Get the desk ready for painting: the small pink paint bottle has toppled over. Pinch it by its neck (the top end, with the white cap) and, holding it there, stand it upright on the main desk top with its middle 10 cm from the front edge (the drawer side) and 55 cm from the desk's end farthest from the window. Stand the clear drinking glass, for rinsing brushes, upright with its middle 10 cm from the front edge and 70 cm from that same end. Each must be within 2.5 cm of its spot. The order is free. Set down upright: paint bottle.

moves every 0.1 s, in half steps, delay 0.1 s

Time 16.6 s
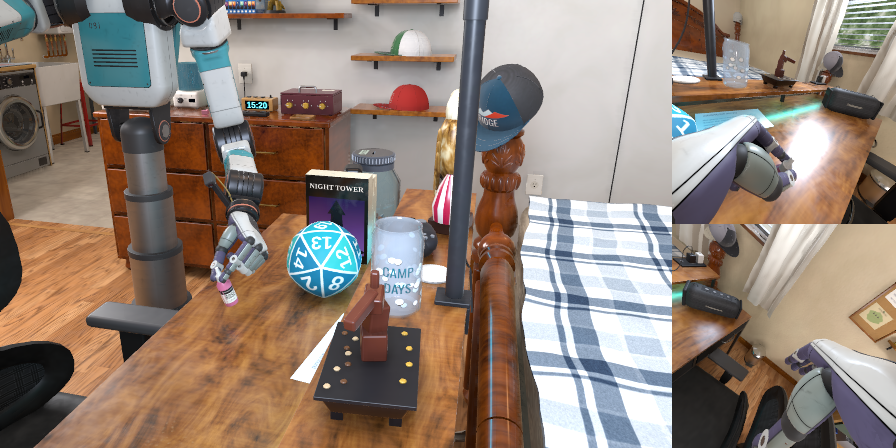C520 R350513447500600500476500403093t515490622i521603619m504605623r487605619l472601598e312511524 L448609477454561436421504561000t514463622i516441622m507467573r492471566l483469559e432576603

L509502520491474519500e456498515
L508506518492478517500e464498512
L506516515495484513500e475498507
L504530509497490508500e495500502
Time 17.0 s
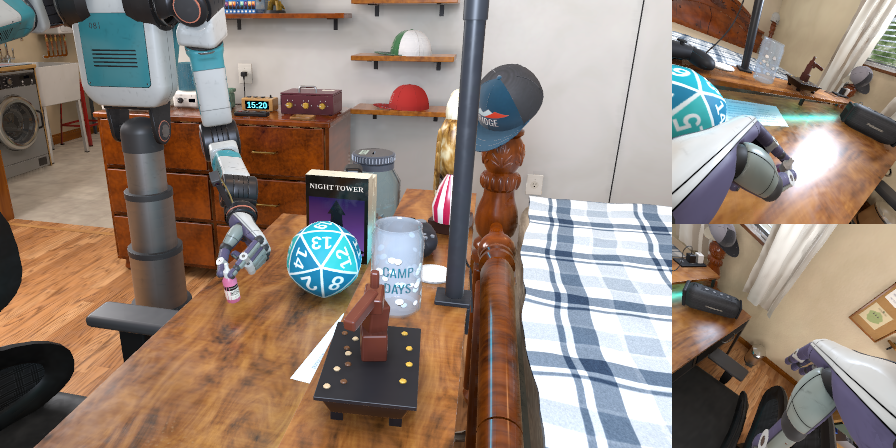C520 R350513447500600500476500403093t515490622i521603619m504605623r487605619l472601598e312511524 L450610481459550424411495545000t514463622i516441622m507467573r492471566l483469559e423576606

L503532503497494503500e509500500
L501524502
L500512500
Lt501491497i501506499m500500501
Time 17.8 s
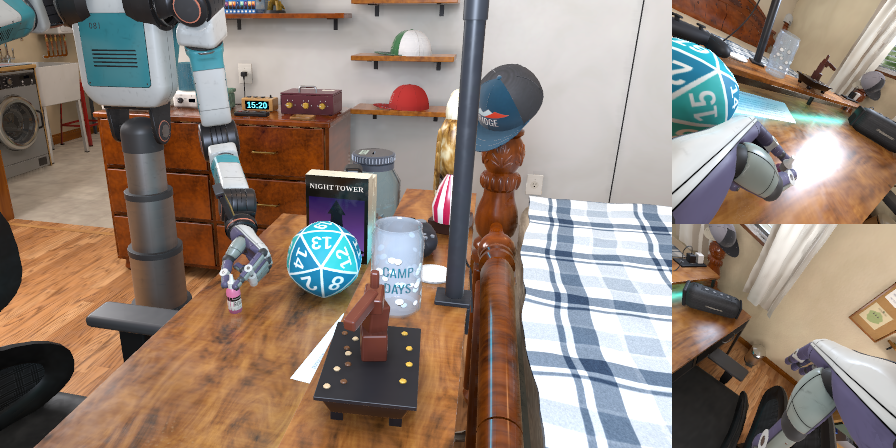C520 R350513447500600500476500403093t515490622i521603619m504605623r487605619l472601598e312511524 L451616482461546420409493540000t514462622i516440622m507468573r492471566l483469558e423576606

Lt500499500i500501500m500499501r500500501l500500501
L498506501t500501500i499500500e512500502
Lt500501500i500499500m500500501r500500501e512500502
Lt500501500m500500501
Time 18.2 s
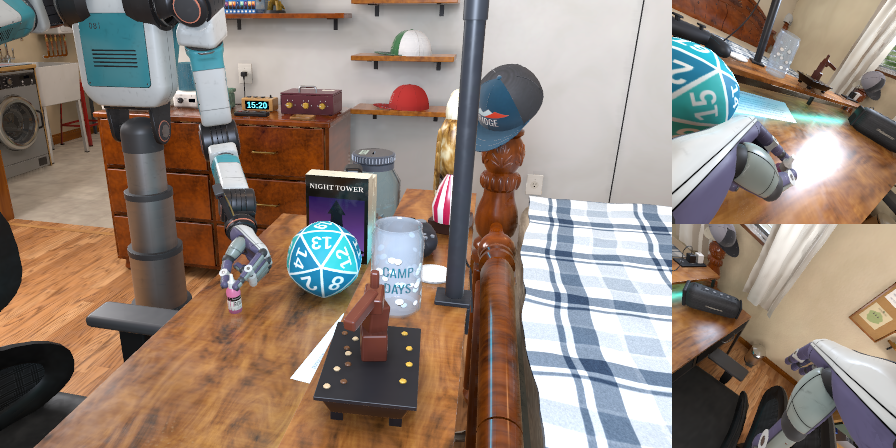C520 R350513447500600500476500403093t515490622i521603619m504605623r487605619l472601598e312511524 L451616482461547420409493540000t515463622i516439622m507467573r492471566l483469558e424576607

Lt500502500i500499500
L501494502t499505500i499495501
L502482504t499511500i498490501m500499506r500500503l500499504
L504462505t500512500i499488501m500498508r499499505l500499508e518494516
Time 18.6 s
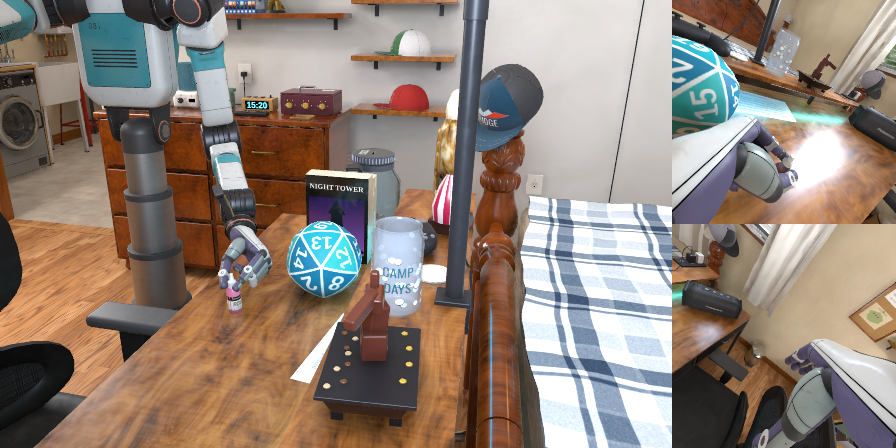C520 R350513447500600500476500403093t515490622i521603619m504605623r487605619l472601598e312511523 L451616482461547421409493540000t515466622i516438622m507467574r492471567l483469558e425575607

L508438508501502497500t500511500i499489500m500497506r499499506l500500505e536490523
L512432503505504491500t501510500i500490500m500498504r499498505l500500506e546488519
L519448494509508481500t500510500i500490500m500499503r500499503l500500505e551492502
L521466484513512470500t500511500i500489499r500499503l500499505e553496486
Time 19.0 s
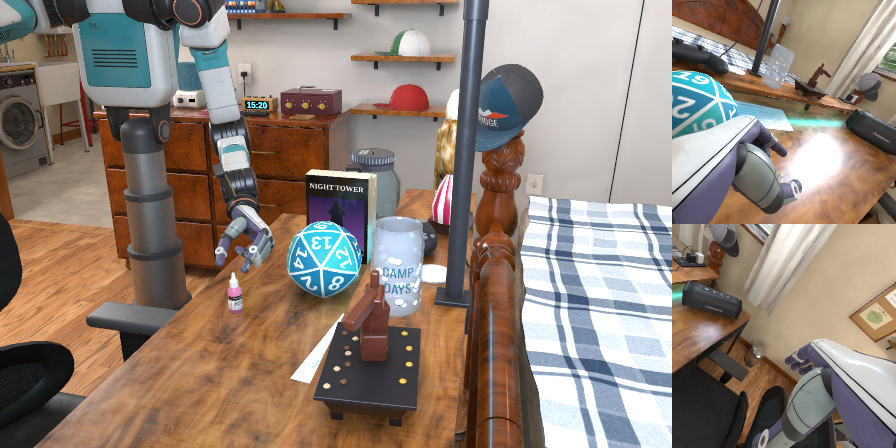C520 R350513447500600500476500403093t515490622i521603619m504605623r487605619l472601598e312511524 L453605484462549422409495541020t515479622i515424623m507464581r491470574l482469565e431574611

L522480480514512468500t500512500i500489499m500499502r500500502l500499502e554498479
L523484479514512468500t500512500i500489499m500499502r500500502l500499502e568492477
L523486479515512469500t500511500i500490498m499500503l500499502e572488475
L523486479515512469500t500511500i500490498e555490472
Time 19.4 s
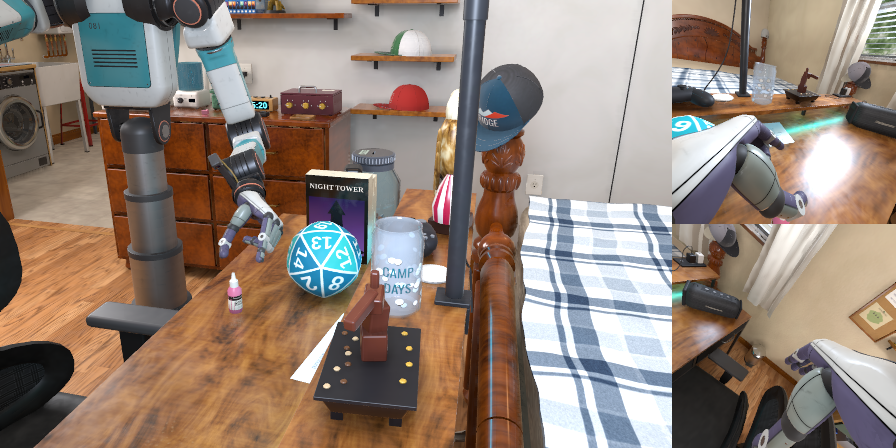C520 R350513447500600500476500403093t515490622i521603619m504605623r487605619l472601598e312511524 L458600480469566431414511550042t515493622i515410622m507463584r491469578l482468569e444572607

L521486478515514469500t500511499i500490497e541492469
L522486480515512469500t500510500e541490469
L522486480514512468500t500506500
L522486480512512468500
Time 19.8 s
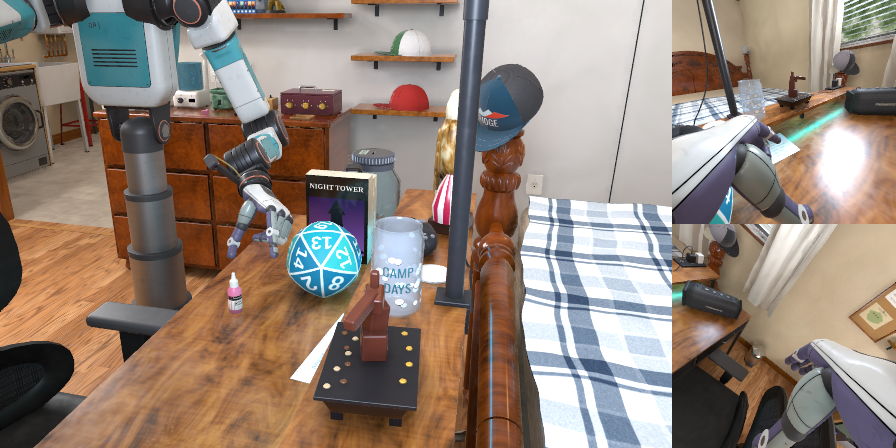C520 R350513447500600500476500403093t515490622i521603619m504605623r487605619l472601598e312511524 L463597475480579442423524559061t515507622i515398619m506464587r492469578l482467570e455570600

L521488478513512470500
L521488478515512469500
L522488480514512468500
L522488480514512468500
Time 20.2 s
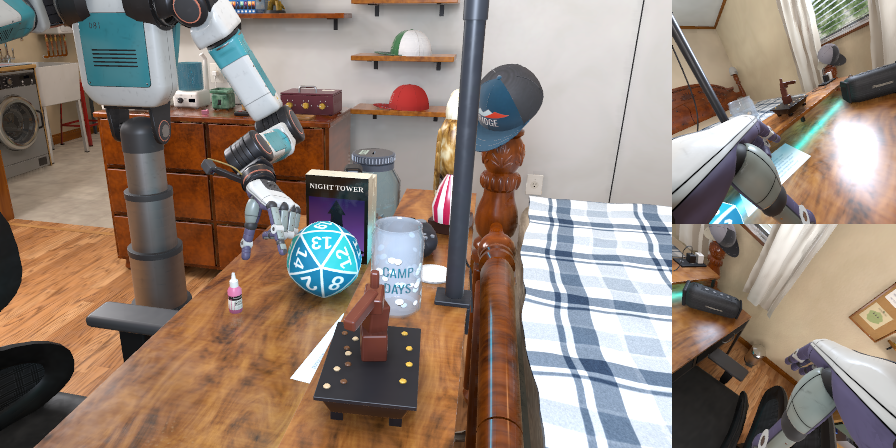C520 R350513447500600500476500403093t515490622i521603619m504605623r487605619l472601598e312511524 L469595471496588453436534569064t515510622i515397619m506464587r492469578l482467570e465567593

L520488480515512469500
L520486480515512469500
L520488480515512469500e541472465
L522490480515512469500
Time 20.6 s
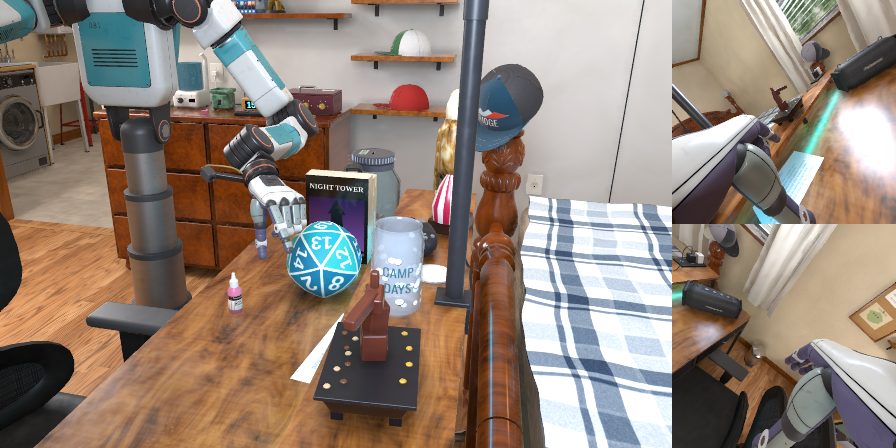C520 R350513447500600500476500403093t515490622i521603619m504605623r487605619l472601598e312511524 L474593467514592463453539579064t515510622i515397619m506464587r492469578l482467570e473562585

L521490478515512469500
L520490480515512469500
L520488480514512468500
L520490480514512468500
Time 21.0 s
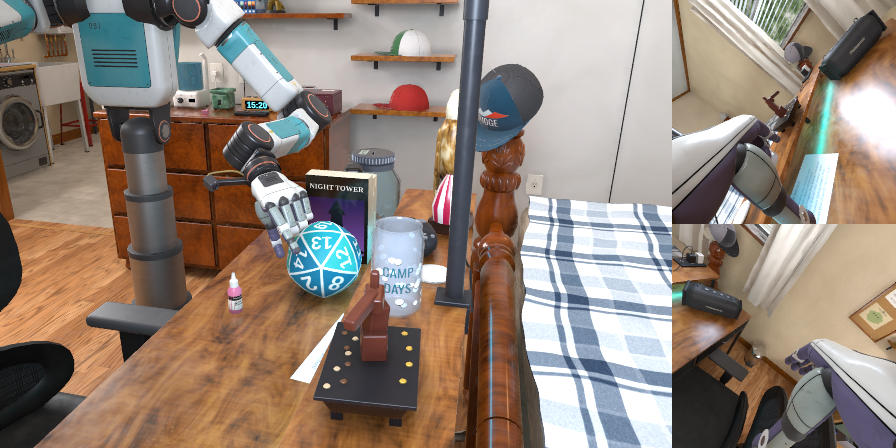C520 R350513447500600500476500403093t515490622i521603619m504605623r487605619l472601598e312511524 L480591462533590471470539587064t515510622i515397619m506464587r492469578l482467570e480556577

L520490480513512470500
L522490480513512470500
L522490480515514469500
L520492480515512469500
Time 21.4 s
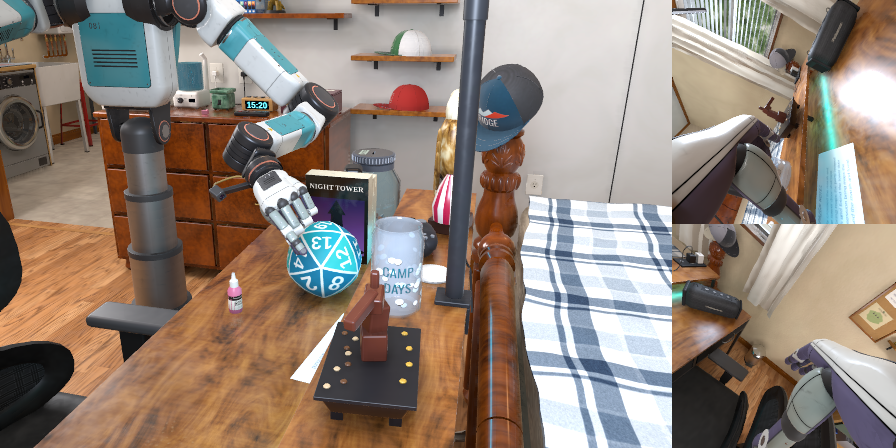C520 R350513447500600500476500403093t515490622i521603619m504605623r487605619l472601598e312511524 L485588458552582477487534593064t515510622i515397619m506464587r492469578l482467570e484551570

L521492482515512469500
L521490482514512468500
L521490482514512468500
L520492480513512470500
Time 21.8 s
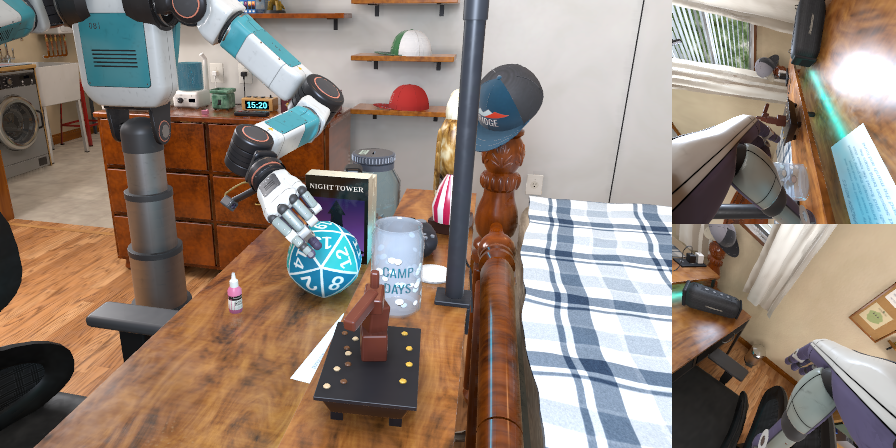C520 R350513447500600500476500403093t515490622i521603619m504605623r487605619l472601598e312511524 L490586454569570480504524597064t515510622i515397619m506464587r492469578l482467570e487546564

L522492480513512470500
L521492482513512470500
L520492485514512472500
L516494487512510477500
